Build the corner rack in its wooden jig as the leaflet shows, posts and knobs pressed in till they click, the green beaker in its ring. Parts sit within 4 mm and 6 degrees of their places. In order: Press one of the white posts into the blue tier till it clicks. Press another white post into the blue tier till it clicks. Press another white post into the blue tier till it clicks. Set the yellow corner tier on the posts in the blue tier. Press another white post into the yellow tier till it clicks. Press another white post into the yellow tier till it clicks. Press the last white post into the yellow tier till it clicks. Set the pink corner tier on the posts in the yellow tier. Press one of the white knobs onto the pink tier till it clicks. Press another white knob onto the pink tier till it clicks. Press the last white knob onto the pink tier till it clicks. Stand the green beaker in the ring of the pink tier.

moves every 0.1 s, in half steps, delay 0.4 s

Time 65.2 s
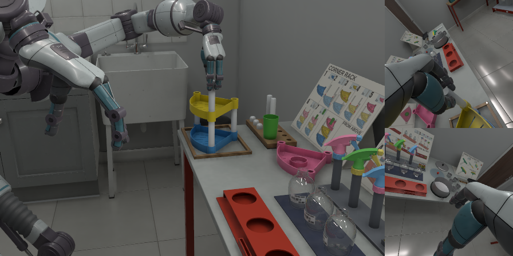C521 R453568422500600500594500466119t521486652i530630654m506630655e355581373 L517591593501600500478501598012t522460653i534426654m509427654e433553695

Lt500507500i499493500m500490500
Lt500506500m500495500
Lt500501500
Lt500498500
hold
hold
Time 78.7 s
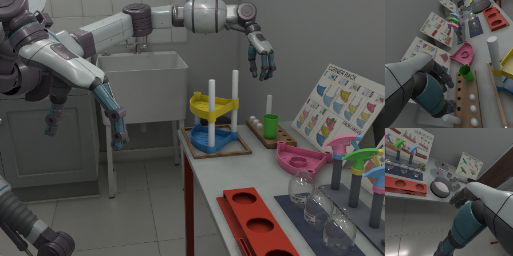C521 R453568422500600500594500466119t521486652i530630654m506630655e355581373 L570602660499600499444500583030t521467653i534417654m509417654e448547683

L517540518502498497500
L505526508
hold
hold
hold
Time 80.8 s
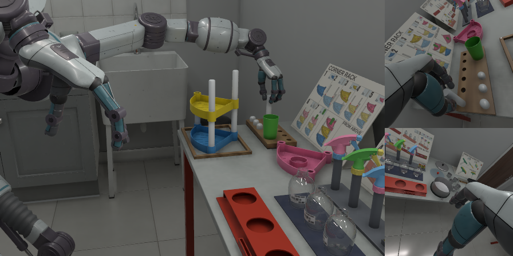C521 R453568422500600500594500466119t521486652i530630654m506630655e355581373 L581627670500600500440500580023t521464654i534422655m509421655e460557675

Lt501489497i499505498m500504498
Lt502479493i498508497m499508496
Lt503478493i498507497m499509496
Lt503481494
Li498509497
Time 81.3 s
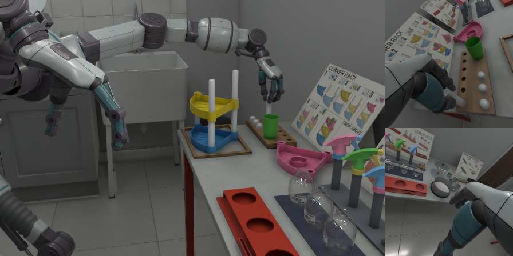C521 R453568422500600500594500466119t521486652i530630654m506630655e355581373 L581627670500600500440500580014t521461654i534428655m509425655e460557675

hold
hold
L498474499
L494448499e487486511
L471430494499496502500t503481494m500509497e455490538
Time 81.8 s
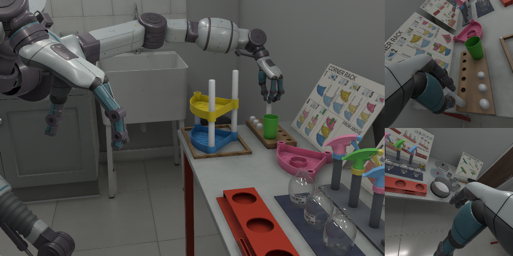C521 R453568422500600500594500466119t521486652i530630654m506630655e355581373 L581627670500600500440500580011t521458653i534428655m509426654e460557675

L443430486499490502500t502482495e421496569
L420434482498486499500t503481494i498510496e397510587
L408438479498484499500t503478493i497511496m499511496e390530585
L404446477497484501500t503476491i497512495m499512494
L403446474497484501500t504474491i497513495
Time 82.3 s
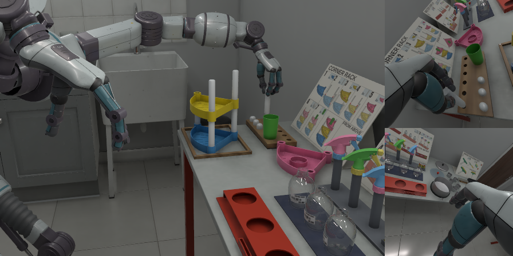C521 R453569422500600500594500466119t521486652i530630654m506630655e355581373 L575615669499600501438499578011t521458653i534428655m509426655e451555682

L403448474499484502500
L402446476499484502500
L402446476498486503500
L401446477498486503500
L402448476498484503500
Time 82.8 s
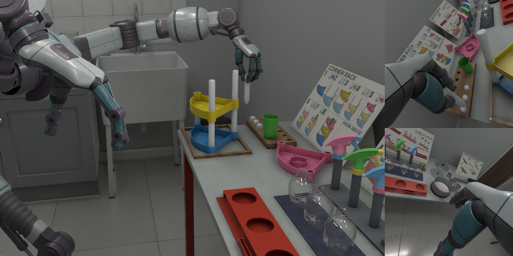C521 R453568422500600500594500466119t521486652i530630654m506630655e354581373 L553601664501600500428500569010t521458653i534428655m509426654e429563698

L402448476498484503500
L400450476498484503500
L401456477500486504500
L410470478500488504500e470534503
L427484481501490503500e473528502
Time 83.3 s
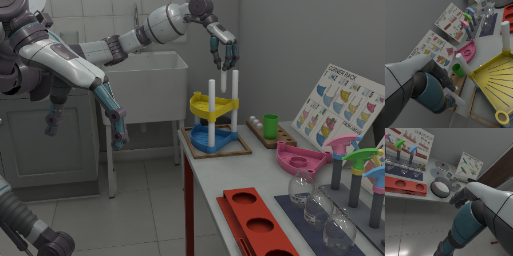C521 R453568422500600500594500466119t521486652i530630654m506630655e354581373 L526586657501600500418501557010t521458653i534428655m509426654e411584705

L455508489500494504500e475520503
L483522494e488514500
L498526499e493508500
L502518501t503481494i498510497m500509497
L500512500t503482495i498509497m500508497
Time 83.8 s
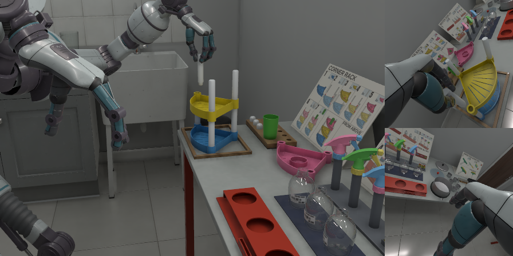C521 R453568422500600500594500466119t521486652i530630654m506630655e355581373 L505580653501600500412501547010t521458653i534428655m509426654e403594706

L500508500t503482494
L500506500
hold
hold
hold
